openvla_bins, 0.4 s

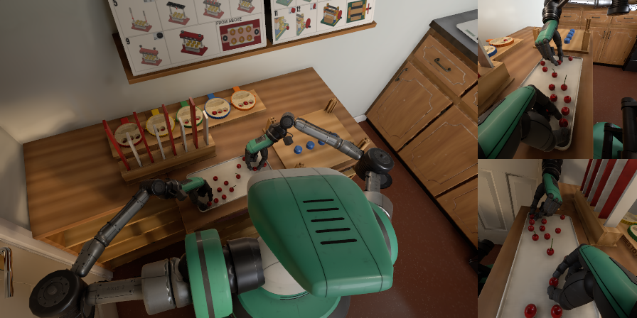R 61 33 1037, -5 83 56, -99 1 -11, 6, tips 15 31 124, 16 60 125, 6 44 71, -10 40 63, -21 39 57. L -111 150 948, 40 70 59, -54 70 -47, 7, tips 15 -30 124, 16 -60 125, 6 -43 74, -10 -40 66, -21 -39 59. Base. Camera 923, 9 -50 -86

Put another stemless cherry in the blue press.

129 107 106 128 131 133 0 128 128 128 128 128 128 128 128 126 128 128 125 128 128 126 138 105 108 129 123 123 0 128 124 127 129 131 128 128 128 124 128 128 124 128 128 126 128 128 128
